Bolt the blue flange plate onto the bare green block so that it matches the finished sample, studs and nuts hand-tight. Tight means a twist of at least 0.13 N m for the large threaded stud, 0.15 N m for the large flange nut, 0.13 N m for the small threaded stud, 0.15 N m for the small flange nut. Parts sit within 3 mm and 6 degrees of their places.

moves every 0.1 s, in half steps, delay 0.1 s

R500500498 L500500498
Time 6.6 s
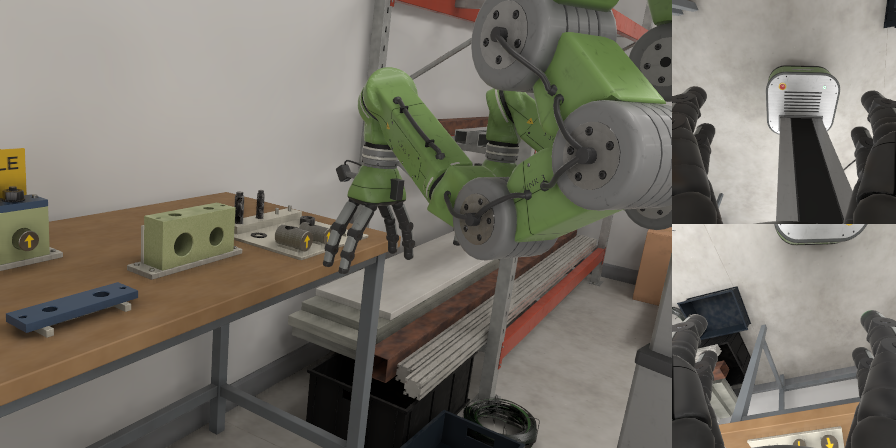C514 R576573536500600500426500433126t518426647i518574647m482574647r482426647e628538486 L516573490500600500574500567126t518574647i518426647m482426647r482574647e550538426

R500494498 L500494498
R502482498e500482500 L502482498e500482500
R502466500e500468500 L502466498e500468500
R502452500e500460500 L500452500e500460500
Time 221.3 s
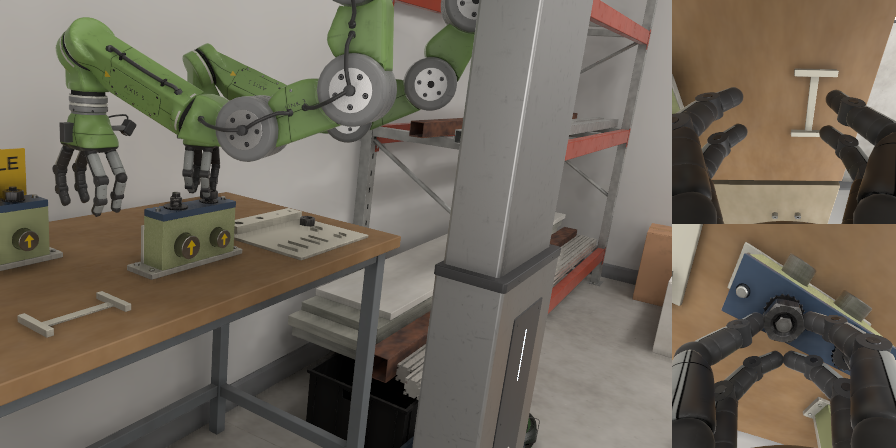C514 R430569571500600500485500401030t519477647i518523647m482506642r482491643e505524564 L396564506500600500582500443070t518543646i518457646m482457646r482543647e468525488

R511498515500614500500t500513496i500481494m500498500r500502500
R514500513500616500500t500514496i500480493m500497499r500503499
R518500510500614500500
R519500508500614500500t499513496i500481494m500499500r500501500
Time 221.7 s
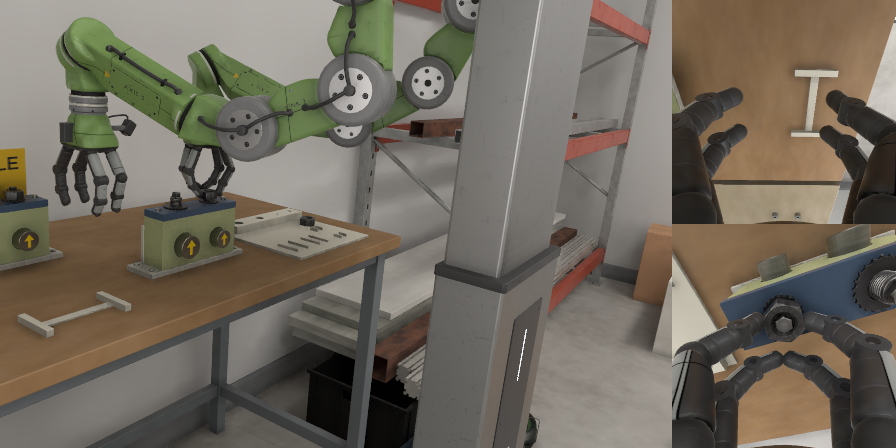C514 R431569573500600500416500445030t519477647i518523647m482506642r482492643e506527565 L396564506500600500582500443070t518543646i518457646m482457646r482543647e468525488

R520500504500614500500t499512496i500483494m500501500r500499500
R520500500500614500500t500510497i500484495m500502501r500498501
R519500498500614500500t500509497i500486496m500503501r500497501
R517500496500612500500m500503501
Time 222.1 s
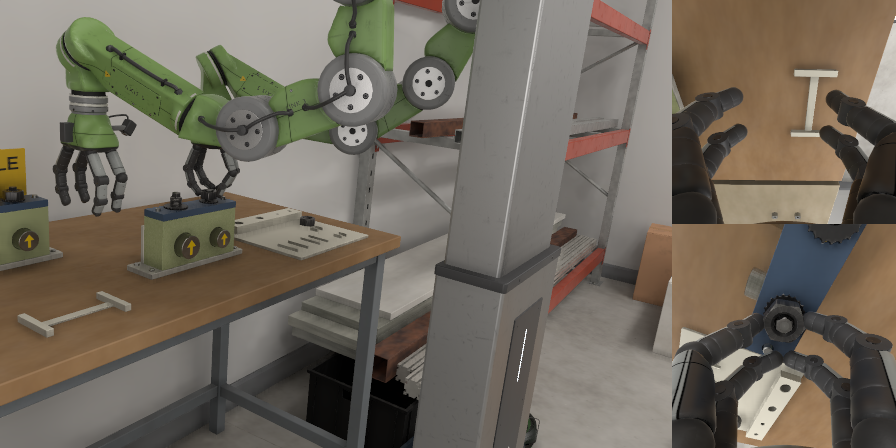C514 R435569574499600500403500526030t518477647i518523647m482507643r482491643e508530565 L396564506500600500582500443070t518543646i518457646m482457646r482543647e467525488

R516500493500596500500t500510497
R511498494498574500500t500512496i500483494m500498499r500502499
R507500495498542500500t500513496i500481494m500496498r500504498
Rt500514496i500480493m500495498
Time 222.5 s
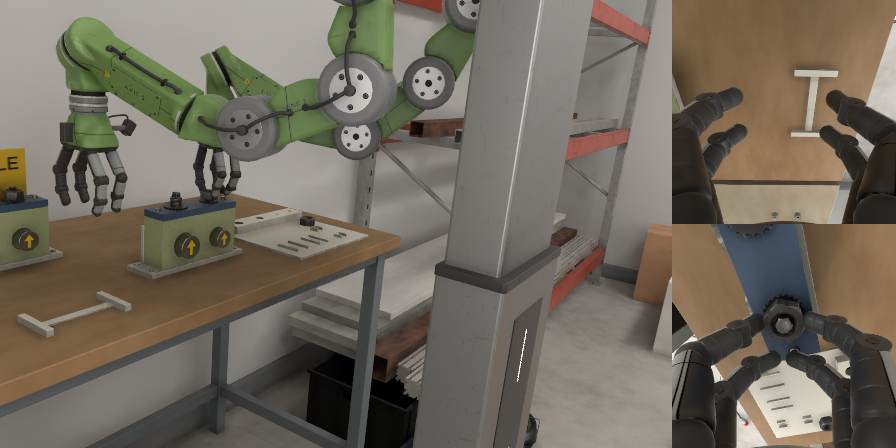C514 R437569573500600499438500578030t518477647i518523647m482508643r482490643e510532565 L396564506500600500582500443070t518543646i518457646m482457646r482543647e467525488

R504498501500502500500r500503499
hold
Rt500513496i500482494m500499500r500501500
Rt500512496i500483494m500501500r500499500
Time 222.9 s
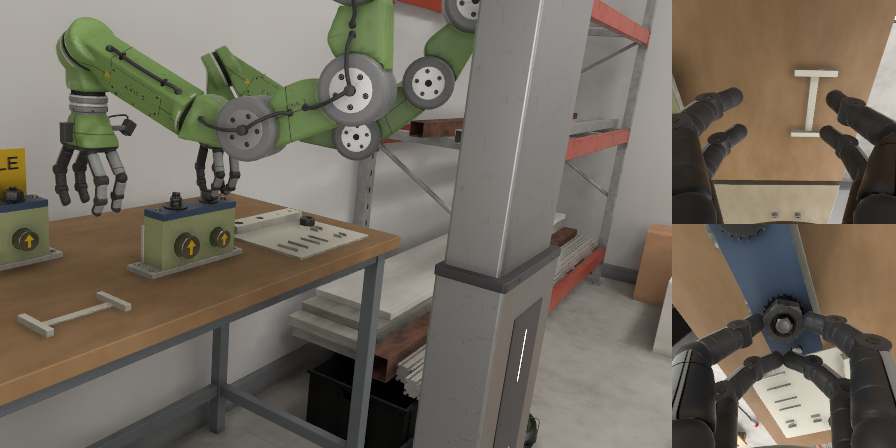C514 R437569573500600499440500580030t518477647i518523647m482506642r482491642e510533565 L396564506500600500582500443070t518543646i518457646m482457646r482543647e467525488

Rt500511497i500484495m500502501r500498501
R502498500500498500500t500506498i500492498m500501500r500499500
R502500500500496500500t500501500i500499500m500499500r500501500
R502500502500482500500t500499500i500501500m500500499r500500499
R499500504502464500500t500499500i500502500m500501500r500499500
R496498507502438500500t500498500i500502500m500503500r500497500
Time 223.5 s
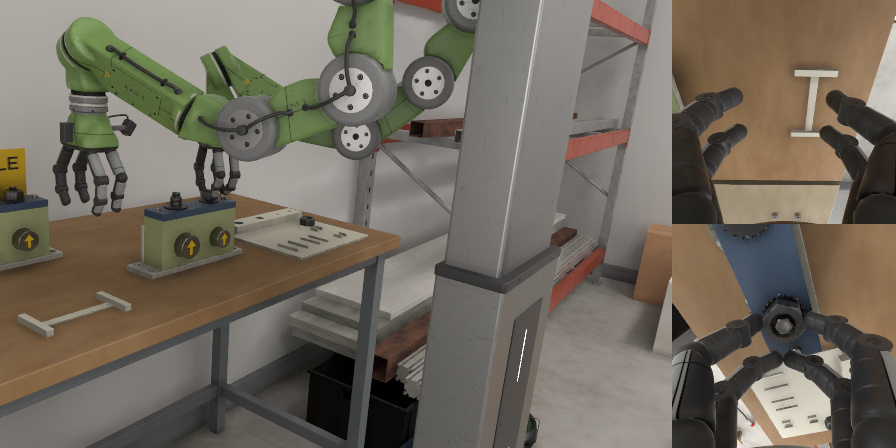C514 R437569573500600499435500576032t518476647i518524647m482507642r482491643e510532565 L396564506500600500582500443070t518543646i518457646m482457646r482543647e467525488

R492496509500410500500t500497500i500503500m500503501
R488498508500392500500t500493500i500507500m500516503r500486503
R487498503502386500500t500496499i500504499m500518503r500485503
R486498499502386500500m500516503r500486503
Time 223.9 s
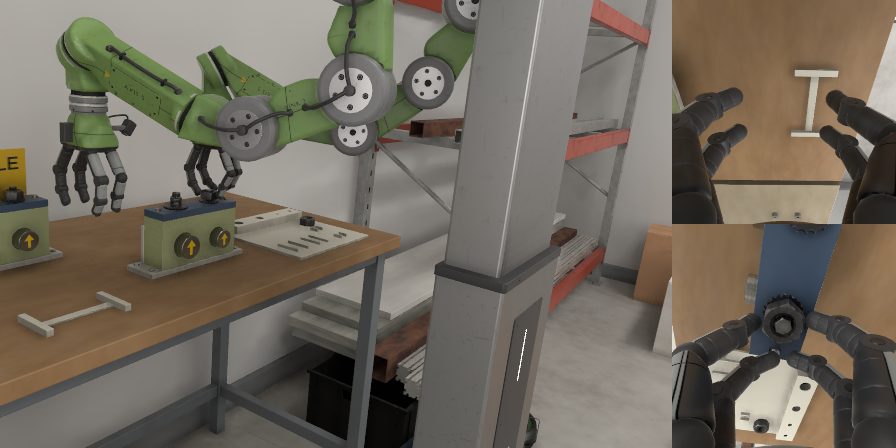C514 R435569574500600500403500526040t518472647i518528647m482512643r482486643e508530566 L396564506500600500582500443070t518543646i518457646m482457646r482543647e467525488

R486498497500384500500m500509502r500492502
R489498494500386502500m500505501r500495501
R490498490500386502500
R492496488500384502500
